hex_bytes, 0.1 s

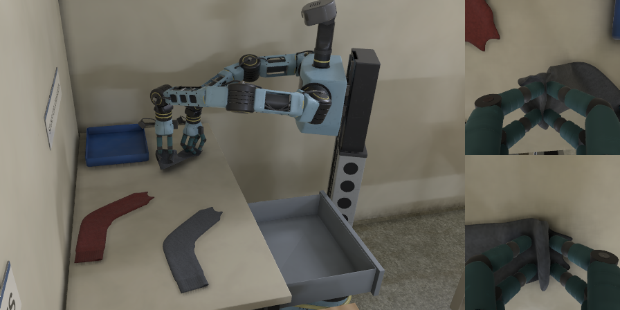R -137 927 1681, -1 100 0, 63 0 77, 18, tips 19 -20 130, 19 15 129, -19 15 129, -19 -15 129. L -225 816 1466, 0 100 0, -14 0 99, 0, tips 19 10 128, 19 -6 126, -19 -7 127, -19 8 127. Base. Camera 1741, 2 49 87, 100 -3 0

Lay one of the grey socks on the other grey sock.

8027F47FB800800800BF480080080080080E8068008118058007E9805800800800800800800FFF800800800800800800800800800800800800800800800
